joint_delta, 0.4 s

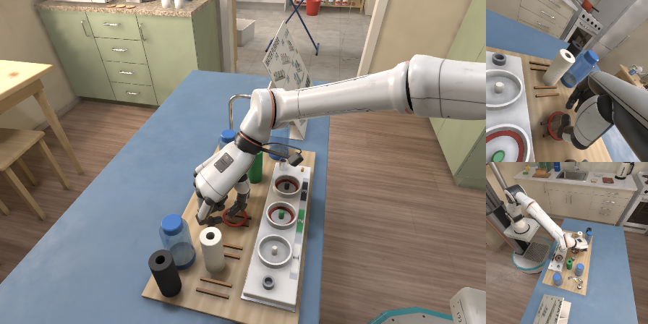R joints 22 37 80 26 68 -114, 721 -114 28, 3 2 -100, 64 77 4, 4, tips 25 48 154, 25 85 156, 9 62 105, -14 57 94, -30 56 85. Torso joints 366. Base. Camera 543 294 606, 22 -72 -66, -96 -28 -2

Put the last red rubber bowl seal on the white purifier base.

R500505506509489494501t500500500i500499500m500500500r500500500l500500499 B500500500
